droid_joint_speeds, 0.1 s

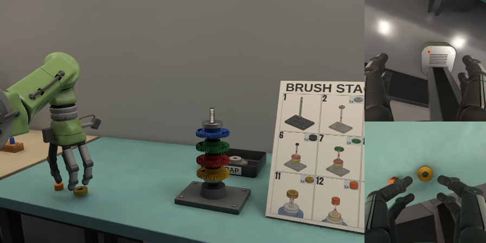R joints 0 -12 63 52 134 129 -98, 506 -196 48, 0 0 -100, -61 -79 0, 43, tips 18 -29 146, 18 30 146, -18 30 147, -18 -29 146. L joints -4 -60 94 85 106 164 -160, 345 178 166, 0 0 -100, 0 -100 0, 126, tips 18 74 147, 18 -74 147, -18 -74 147, -18 74 147. Torso joints 742. Base. Camera -233 -551 360, 97 11 -23, 11 -99 -4

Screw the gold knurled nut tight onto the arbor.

[0.00, 0.03, -0.14, 0.02, 0.09, -0.14, 0.09, 0.66, 0.000, 0.000, 0.000, 0.000, 0.000, 0.000, 0.000, 0.000, 0.000, 0.000, 0.000, 0.000, 0.00, 0.00, 0.00, 0.00, 0.00, 0.00, 0.00, 0.00, 0.000, 0.000, 0.000, 0.000, 0.000, 0.000, 0.000, 0.000, 0.000, 0.000, 0.000, 0.000, -0.001, 0.000, 0.000, 0.00]
